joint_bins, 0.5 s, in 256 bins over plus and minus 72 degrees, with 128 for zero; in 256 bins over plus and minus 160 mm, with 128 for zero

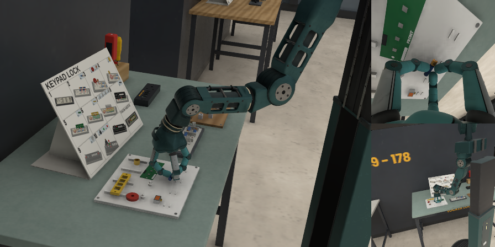R joints -12 15 77 -20 -72 -138, 475 64 26, -19 8 -98, -86 47 21, 10, tips 0 -17 137, 10 6 135, -10 6 135. Torso joints 817. Base. Camera 741 1282 744, -21 -89 -40, -98 19 9

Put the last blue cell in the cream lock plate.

131 127 135 114 104 171 0 128 128 128 128 128 128 128 128 128 128 128 128 128
